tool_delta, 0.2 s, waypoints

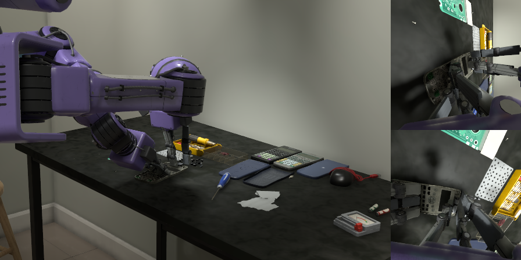R -41 588 1747, 12 98 14, 54 -18 82, 15. L -92 597 1670, 43 63 65, 35 -78 52, 0. Camera 616, 1 28 96, 100 -2 0

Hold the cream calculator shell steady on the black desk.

R500503493501503501501 L501494505502500500501
